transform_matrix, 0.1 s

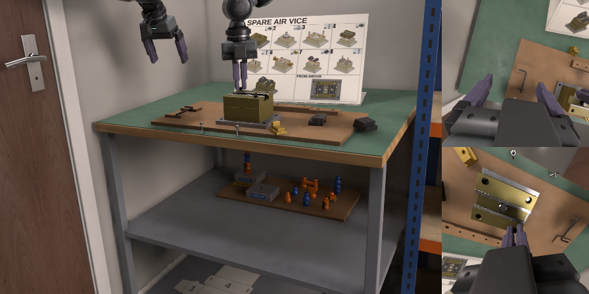R 275 41 107, 0 0 -100, -54 84 0, 8. L 257 270 182, 37 4 -93, 11 -99 0, 94. Base. Camera -798 -549 341, 80 50 -32, 51 -86 -6
right matrix: -0.841 -0.540 -0.004 0.275 -0.540 0.841 0.002 0.041 0.003 0.004 -1.000 0.107; gripper: 0.008
left matrix: 0.921 0.109 0.373 0.257 0.101 -0.994 0.040 0.270 0.375 0.001 -0.927 0.182; gripper: 0.094
base: 0.000 0.000 0.000

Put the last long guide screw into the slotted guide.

right matrix: -0.997 -0.082 -0.003 0.275 -0.082 0.997 0.004 0.041 0.003 0.004 -1.000 0.106; gripper: 0.000
left matrix: 0.921 0.109 0.374 0.257 0.101 -0.994 0.040 0.270 0.376 0.001 -0.927 0.181
